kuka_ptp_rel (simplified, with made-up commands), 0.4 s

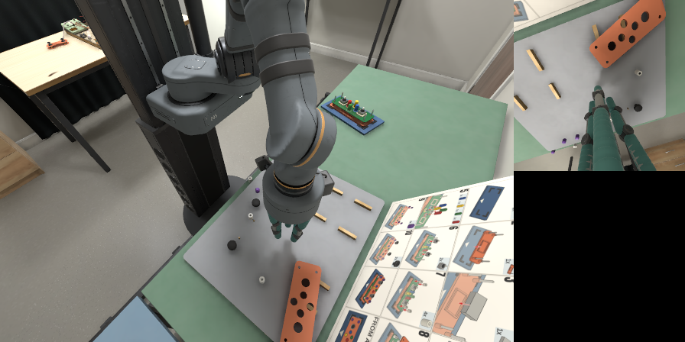R joints -23 60 34 103 -13 50 -74, 503 -161 71, -1 0 -100, 41 -91 -1, 27. Torso joints 720. Base. Camera 605 -362 572, -41 47 -78, 79 61 -5

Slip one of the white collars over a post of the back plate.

PTP_REL {A1 10.47, A2 -4.57, A3 5.35, A4 -9.32, A5 -1.39, A6 4.68, A7 -7.26}
